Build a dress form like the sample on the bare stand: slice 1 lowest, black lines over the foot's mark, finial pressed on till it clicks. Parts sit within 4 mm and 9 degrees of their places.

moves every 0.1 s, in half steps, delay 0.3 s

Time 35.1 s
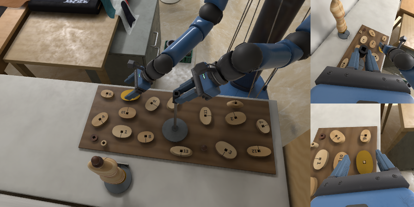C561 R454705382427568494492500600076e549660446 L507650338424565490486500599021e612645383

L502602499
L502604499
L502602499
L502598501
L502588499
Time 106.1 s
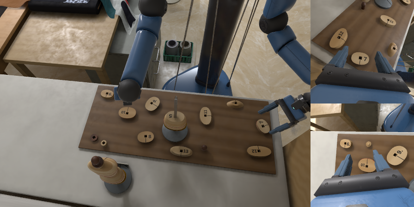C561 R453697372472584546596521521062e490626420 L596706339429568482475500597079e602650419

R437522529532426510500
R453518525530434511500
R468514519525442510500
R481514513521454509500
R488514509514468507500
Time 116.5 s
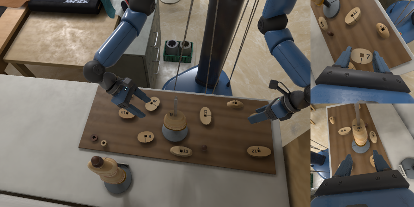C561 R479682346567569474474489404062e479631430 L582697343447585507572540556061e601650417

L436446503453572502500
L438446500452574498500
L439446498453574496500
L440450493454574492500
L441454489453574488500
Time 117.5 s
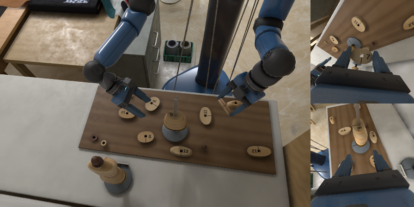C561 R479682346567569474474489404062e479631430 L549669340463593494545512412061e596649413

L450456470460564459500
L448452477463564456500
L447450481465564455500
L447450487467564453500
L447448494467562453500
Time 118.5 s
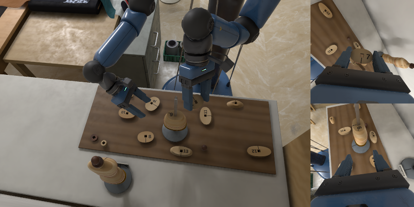C561 R479682346567569474474490404062e479631430 L520644330504584447418472450061e570642401

L464502520479552477500
L476510517486538485500
L483514515492526492500
L492510508497514497500
hold
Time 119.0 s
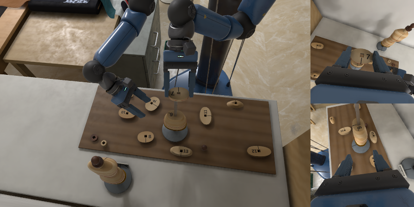C561 R479682346567569474474489404062e479631430 L508641335494570428400497505061e569643408

L500500500500500500500
hold
L500502500
L500510500
L501518502
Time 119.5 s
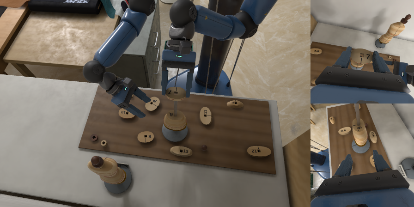C561 R479682346567569474474489404062e479631430 L506643336489568427401500514061e572645411

L501520502
L500522500
L500530500
L500540500
L498558501
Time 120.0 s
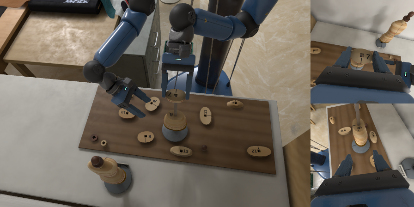C561 R479682346567569474474489404062e479631430 L506647336490568427401500514061e574645412

L498576501
L499582502
L499578502
L498568501
L498554501
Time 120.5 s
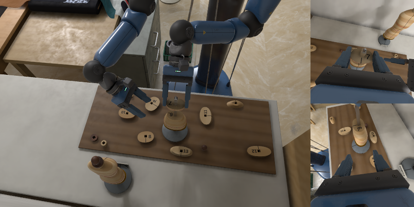C561 R479682346567569474474489404062e479631430 L506662336490568427401500514061e578647414

L499538502
L499524502500500500517
L498512501
hold
hold
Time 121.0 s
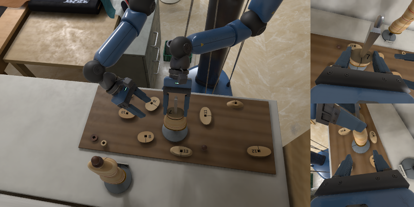C561 R479682346567569474474489404062e479631430 L506677336490568427401500514061e582648416

hold
hold
hold
hold
hold
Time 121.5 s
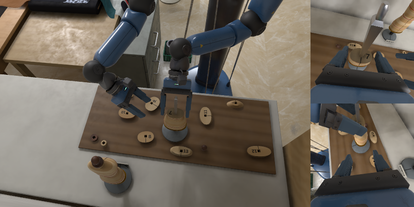C561 R479682346567569474474489404062e479631430 L506679336490568427401500514078e582648416

hold
R471500506496504507504 L501486512
R435502513490506517500 L503474526501500502500
R407502523484510525500 L507464542506496509500
R390500530482512532500 L508462552513492517500
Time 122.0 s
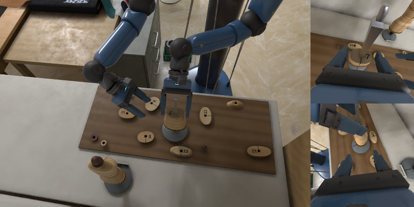C561 R479682346567570474474489404062e479631430 L506678337490568427401500514078e582648416

R388500530482512534500 L507476550524484537500
R398498527484512531500 L506494544535476555500
R417498522486510526500 L503508541543472561500
R436498517491508521500 L500512539545472560500
R465498509 L502510537541474553500
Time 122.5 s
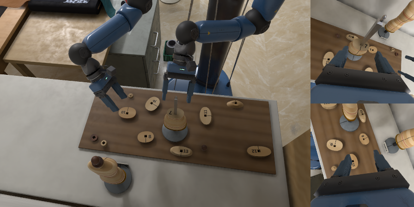C561 R451683353543579457470467410066e476636440 L508671349481574436403478503078e587649419

L504506536537478544500
L504500532530482533500
L505496526521486525500
L502496516512492515500
hold
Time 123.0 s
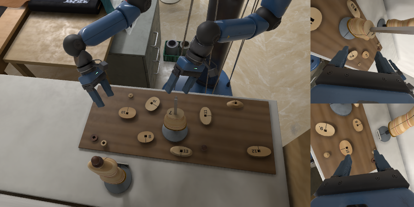C561 R440682356532581450471459414066e475637444 L508673359454578458428440465078e598650424

hold
hold
hold
hold
B501499507
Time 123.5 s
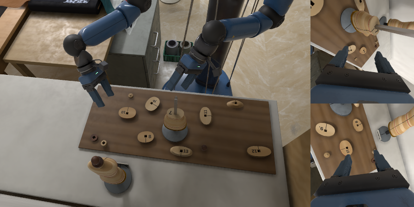C561 R440682356532581451471459414066e475637444 L508672362449577462436436457078e602650427

B503499520
R500500500 B504499534
B506499546
B508499557
B509499565
B509499570
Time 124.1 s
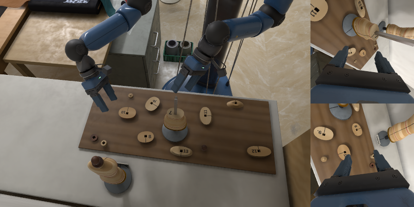C561 R446682349535581452476459412066e476637439 L514672358452577459438436454078e603650428

B509499571
R501498502498500501500 B509498571
B508498567
B507499561
B506499551
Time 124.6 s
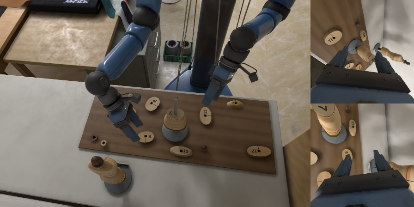C561 R477682319545581463498459409066e483637414 L540672345463577448452437440078e610650436

B505499539
B504499526
B502500513
hold
hold
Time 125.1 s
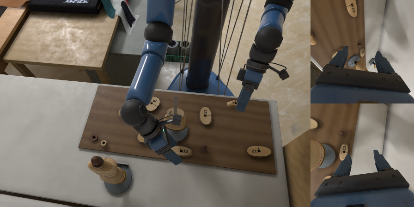C561 R508682301552581472518458411066e494638396 L565672340475577442466436431078e613650444

R477514514506502500500
R454534531516504500500
R432548549524508498500
R418552564531508498500
R413552577534508495500
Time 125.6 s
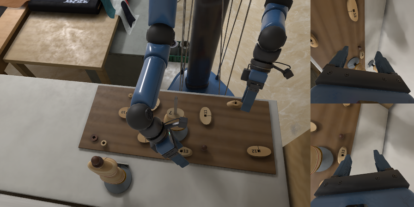C561 R510684301553581475519460410066e495638394 L567672340476577441467436430078e614650444

R417548582533510493500
R428546579529510494500
R441540566526508495500
R461536546518506497500
R478532527510504499500
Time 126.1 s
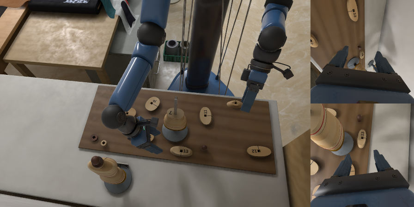C561 R488697319555583494510486402066e486637396 L567672340476577441467436430078e614650444

R491520513
hold
R499500502500500500500
hold
R500502500
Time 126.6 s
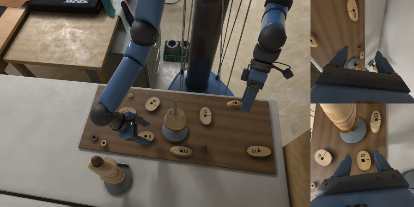C561 R478706330557582503505500400066e481636396 L567672340476577441467436430078e614650444

R502516499
R502532499
R500540500
R500538500500500500473
R500526500
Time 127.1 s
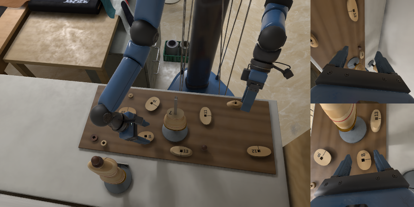C561 R478708331557582503505500400066e481636396 L567672340476577441467436430078e614650444

R498512499
R498504501
hold
hold
hold
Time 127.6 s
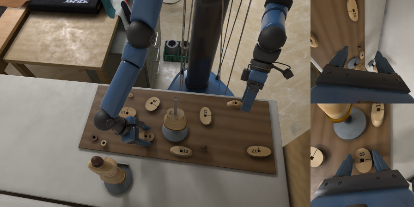C561 R478716330558582503505500400052e479632391 L567672340476577441467436430078e614650444

hold
hold
hold
R502500499
R504500499
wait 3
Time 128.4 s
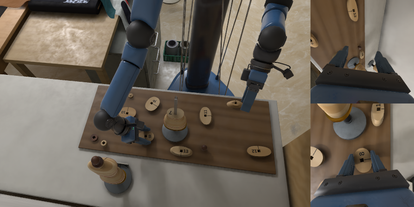C561 R478716330557582503505500400048e479632391 L567672340476577441467436430078e614650444

R501486502
R502470499498498501500
R504458493491482506500
R508452485481464513500
R514452475470446518500
R516458469464436522500
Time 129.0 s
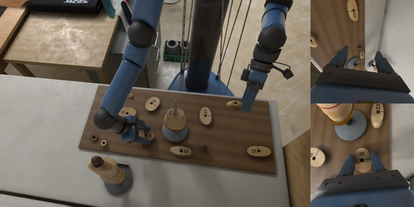C561 R479713330557582502505499400048e480634394 L567672340476577441467436430078e614650444

R516464467466438521500
R515470469470444520500
R512474476476454517500
R510478483482466511500
R506486492491482506500
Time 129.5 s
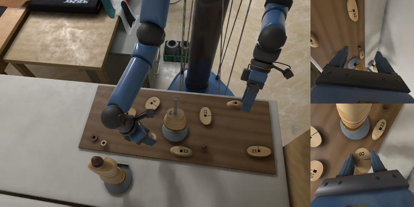C561 R482701323540592503554479418048e488637396 L567672340476577441467436430078e614650444

R501494498
hold
hold
hold
B495504494
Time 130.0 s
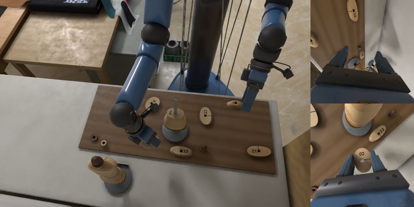C561 R484697319530595499575476439048e491638396 L567672340476577441467436430078e614650444

B487511481
R501498504498500501500 B478519468
B471526458
B466531450
R506492507 B463533445
B463533444
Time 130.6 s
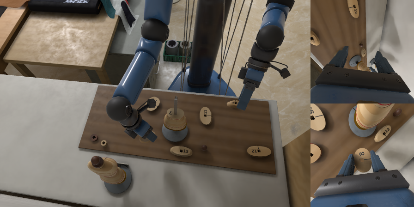C561 R480698328531595498571476434048e492638405 L564673344473578443463437432078e617650446

B465532447
B469528453
B475522462
B483515474
B491508487
